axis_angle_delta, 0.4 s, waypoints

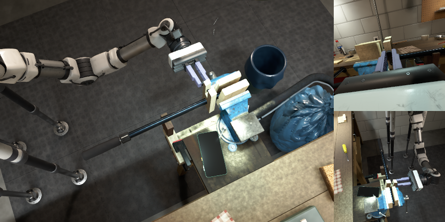R 782 -270 157, 0 -99 16, -100 1 5, 16. Camera 536 -547 955, 13 28 -95, 90 -43 0

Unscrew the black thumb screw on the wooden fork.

position: 0.0 0.0 0.1; rotation: 0.00 0.99 -0.16 39.3; gripper: 3.1
